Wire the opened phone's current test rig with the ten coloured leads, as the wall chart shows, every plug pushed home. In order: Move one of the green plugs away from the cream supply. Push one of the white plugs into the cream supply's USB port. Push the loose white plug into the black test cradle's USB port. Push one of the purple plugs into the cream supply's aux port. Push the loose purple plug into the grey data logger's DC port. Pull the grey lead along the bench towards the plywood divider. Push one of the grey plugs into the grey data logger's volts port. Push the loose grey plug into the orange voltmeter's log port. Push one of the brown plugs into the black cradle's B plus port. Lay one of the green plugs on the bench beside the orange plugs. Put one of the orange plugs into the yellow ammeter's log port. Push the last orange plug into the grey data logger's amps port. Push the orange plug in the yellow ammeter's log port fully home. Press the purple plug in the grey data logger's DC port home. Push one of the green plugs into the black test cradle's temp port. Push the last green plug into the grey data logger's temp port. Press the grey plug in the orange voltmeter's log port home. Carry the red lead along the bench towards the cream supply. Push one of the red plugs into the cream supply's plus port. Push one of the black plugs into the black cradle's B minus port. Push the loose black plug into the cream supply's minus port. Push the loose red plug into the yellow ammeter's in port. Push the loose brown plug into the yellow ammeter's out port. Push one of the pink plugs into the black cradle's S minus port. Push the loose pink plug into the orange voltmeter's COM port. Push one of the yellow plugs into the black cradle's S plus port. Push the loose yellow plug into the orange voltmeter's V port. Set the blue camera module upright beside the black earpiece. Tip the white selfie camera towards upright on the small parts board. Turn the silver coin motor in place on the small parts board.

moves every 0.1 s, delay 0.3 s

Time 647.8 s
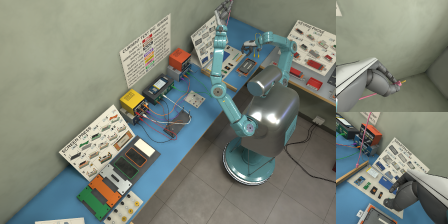C558 R653814571498600497429500570011t515529624i515565625m506544574e732803572 L591688542559431542558500418001t516466625i516445626m506454563e582780460

hold
L500500500
L499500499
L495500494499500501500
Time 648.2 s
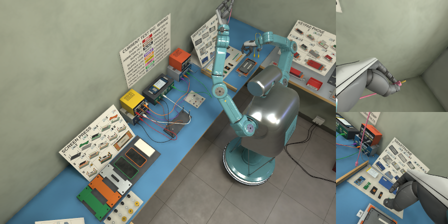C558 R653814571498600497429500570011t515529624i515565625m506544574e732803572 L592687542556427540558500419001t516466625i516445626m506454563e582779459

L490501488498500503500
L487502484497500504500
L487503485497500504500
L492505491497500504500
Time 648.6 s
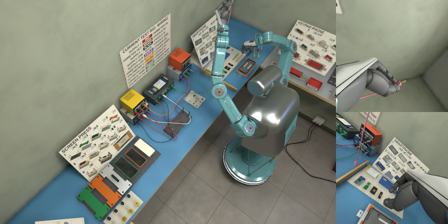C558 R653814571498600497429500570011t515529624i515565625m506544574e732803572 L589687539557429541559500419001t516466625i516445626m506454563e580779457

L498508497498500504500
L500509499498500503500
L499510500498500503500
L499510500498500503500
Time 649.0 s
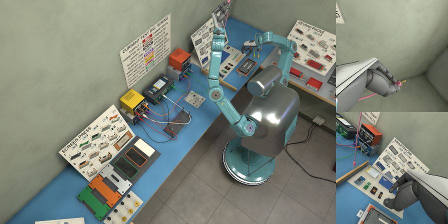C558 R653814571498600497429500570011t515529624i515565625m506544574e732803572 L586689536561434544559500419001t516466625i516445626m506454563e575781454

L500509500498501503500
L500506499
L500502499499500501500
hold
